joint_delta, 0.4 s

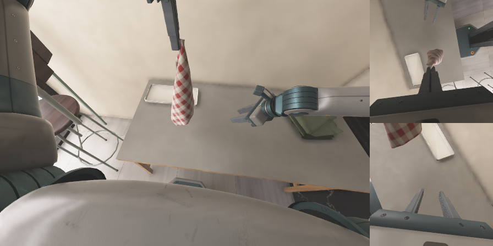R joints 102 58 -118 140 -125 54 -143, 497 -191 210, 38 32 -87, 81 -56 15, 51. L joints 112 31 -77 107 112 -101 -13, 521 93 501, 8 -9 -99, -99 8 -9, 2. Torso joints 695. Base. Head 8 58. Camera 124 9 696, 52 7 -85, 14 -99 0

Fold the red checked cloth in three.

L500500500500500500501498 B500500500
